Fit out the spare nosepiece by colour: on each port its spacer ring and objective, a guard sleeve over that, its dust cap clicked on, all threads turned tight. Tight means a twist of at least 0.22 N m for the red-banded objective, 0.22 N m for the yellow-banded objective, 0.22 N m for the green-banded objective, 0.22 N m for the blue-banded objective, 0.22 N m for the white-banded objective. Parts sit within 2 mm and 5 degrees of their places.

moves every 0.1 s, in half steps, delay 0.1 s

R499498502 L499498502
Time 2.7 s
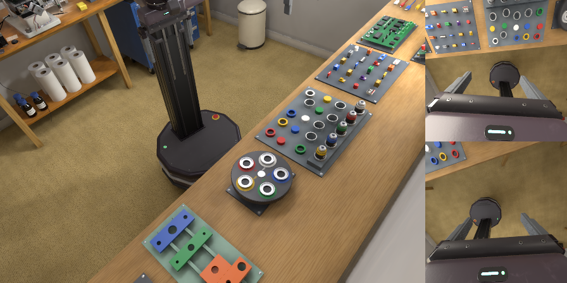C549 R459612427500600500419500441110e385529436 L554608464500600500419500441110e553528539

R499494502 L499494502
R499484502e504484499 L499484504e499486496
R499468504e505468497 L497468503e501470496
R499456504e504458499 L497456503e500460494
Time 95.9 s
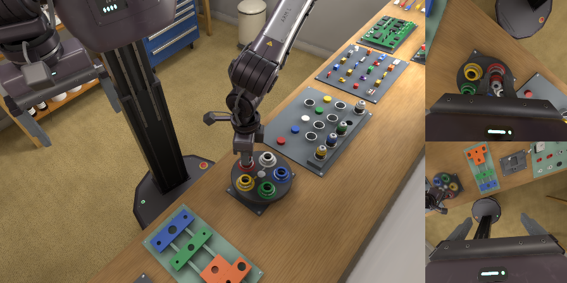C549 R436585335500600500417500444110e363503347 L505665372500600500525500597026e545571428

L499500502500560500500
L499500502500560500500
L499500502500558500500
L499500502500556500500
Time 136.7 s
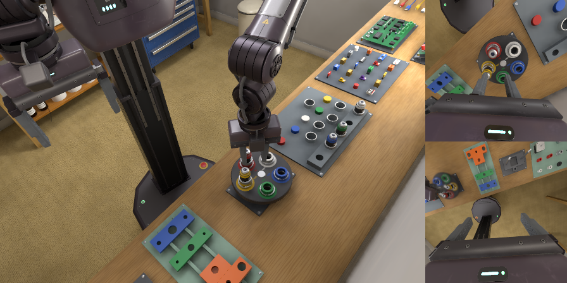C549 R436585334500600500417500444110e363502347 L512651361500600499598500518038e544550421

L590500556500396500500
L590500556500396500500
L590498556500398500500e523504568
L590498556500396500500e517502565
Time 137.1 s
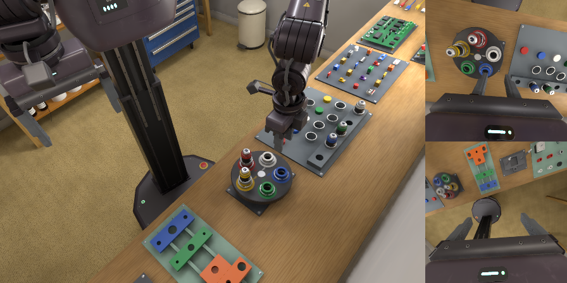C549 R437585335500600500417500444110e363502347 L532651373500600500555500584038e552554438

L590498551500396500500e512506561
L591500554500398500500e509506558
L589500553500398500500e506506547
L585498552500396500500e503506542
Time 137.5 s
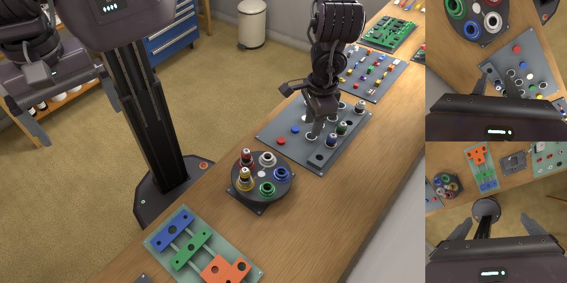C549 R437585335500600500417500445110e363503347 L553651385500600500478500598038e556554454

L578498548501396498500
L567500541501398498500
L555498534500398500500
L543500526500396500500
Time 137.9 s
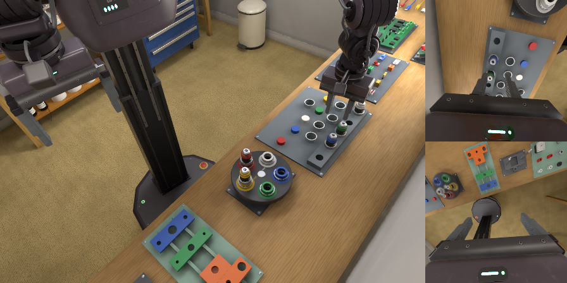C549 R437585335500600500417500444110e363503347 L571651395500600500414500552038e556556463

L528504518500396500500
L516516511500400500500e500510494
L505536505500408500500e497518487
L499546502500430500500e497524482
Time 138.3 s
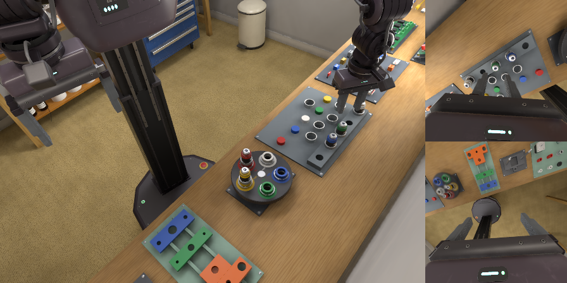C549 R437585335500600500417500444110e363503347 L578654400500600500403500475038e556558465

L498548501500458500500e497522481
L498536501501480498500e498518483
L496518501e499510489
L496506501e500504492
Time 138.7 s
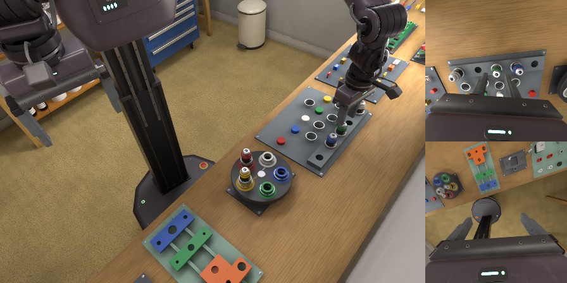C549 R437585335500600500417500444110e363502347 L579664400500600501419500441038e555563462

hold
hold
hold
hold
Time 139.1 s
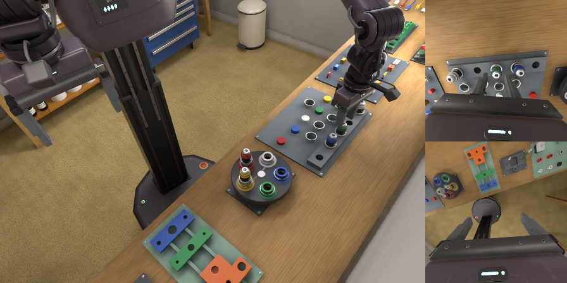C549 R437585335500600500417500444110e363503347 L579665400500600501419500441038e555563462

hold
hold
L496498499
hold
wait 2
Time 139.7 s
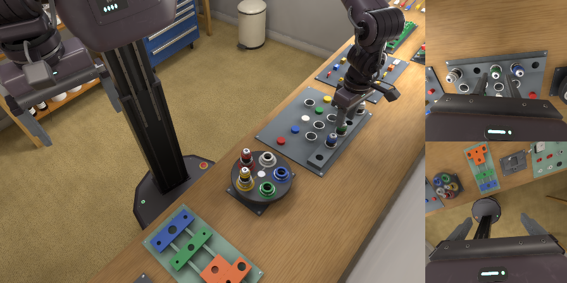C549 R437585335500600500417500444110e363503347 L578665400500600501419500441038e555563462

L496514501
L496530501
L498536501
L498536501
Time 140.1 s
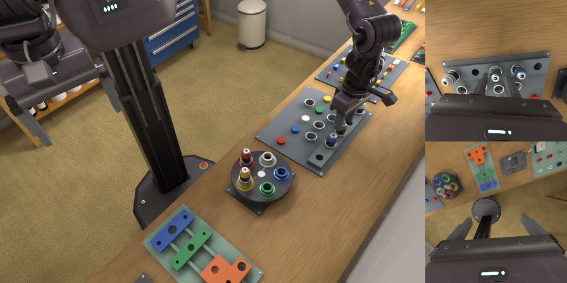C549 R437585335500600500417500444110e363503347 L578669400500600501419500441038e555564461

L498526501
L498514501
L498504501
L498500501
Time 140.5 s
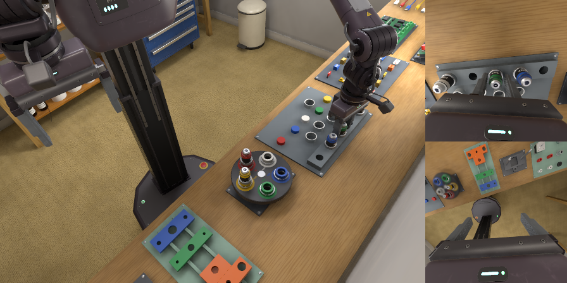C549 R437585335500600500417500444110e363503347 L578675400500600501419500441038e554567459

hold
L498498499500500500462
hold
hold
hold
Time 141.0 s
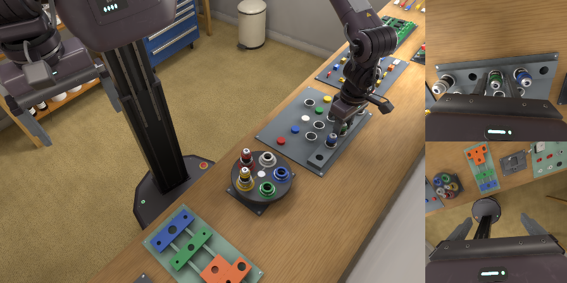C549 R437585335500600500417500444110e363503347 L578675400500600501419500441038e554567459

hold
hold
hold
hold
L498488501
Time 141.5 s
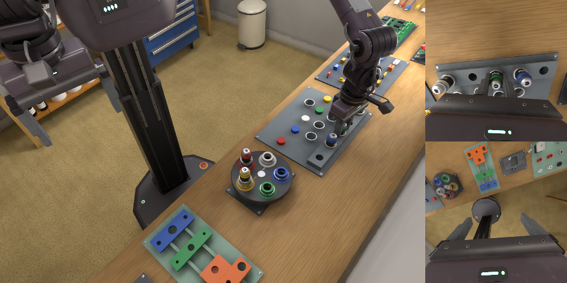C549 R437585335500600500417500444110e363503347 L578675399500600501419500441026e554567459

L496472501
L492446498
L487424494500498500500
L474422482500494500500
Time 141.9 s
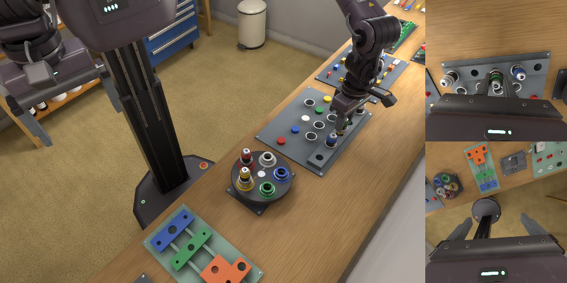C549 R437585335500600500417500444110e363503347 L578667399500600501419500441026e555565461

L457434469500492500500
L438458452500492500500e501492465
L425480440500492500500e499498452
L418492436500492500500e496506441
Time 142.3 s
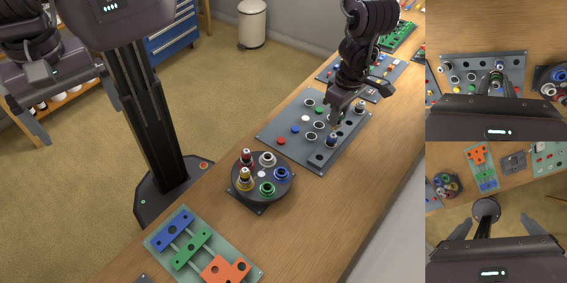C549 R437585335500600500417500444110e363503347 L567655391500600500423500437026e555561460

L416498436500494500500
L416498436499494502500
L416498437499492502500e485500427
L417498438500492500500e480496422
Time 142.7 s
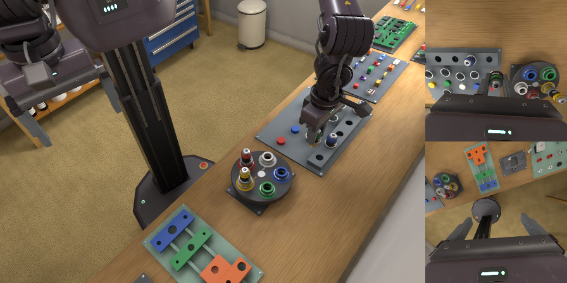C549 R437585335500600500417500444110e363503347 L549655376499600501426500432026e554563447

L418496436500492500500e474504422
L419498439500492500500e469510425
L425498442498492499500e466510428
L433498449498492499500
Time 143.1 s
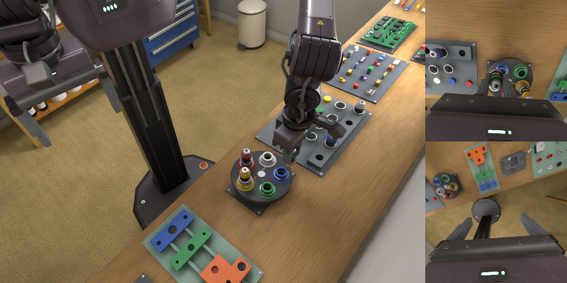C549 R437585334500600500417500444110e363502347 L531655361500600501431500428026e549563431

L444496456500492500500
L457498468500492500500
L467498478498492499500
L478498488498494499500
